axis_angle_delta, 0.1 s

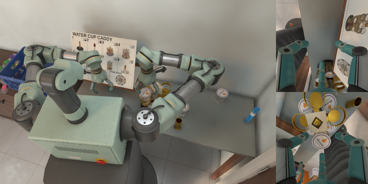R 366 -189 1031, 0 0 -100, -100 7 0, 81, tips 0 -48 147, 42 24 147, -42 24 147. L 405 88 967, 0 0 -100, 94 33 0, 82, tips 0 49 146, 42 -24 146, -43 -25 146. Base. Camera -232 -266 1859, 56 13 -82, 12 -99 -7

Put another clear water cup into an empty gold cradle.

right position: 1.6 -6.2 1.9; rotation: 0.00 -0.01 -1.00 5.6; gripper: 8.2; thumb: 0.0 0.0 0.0; index: 0.1 0.0 0.0; middle: 0.0 0.0 0.0
left position: 0.0 0.0 0.0; gripper: 8.2; thumb: 0.0 0.0 0.0; index: 0.0 0.0 0.0; middle: 0.0 0.0 0.0
base: 0.0 0.0 0.0
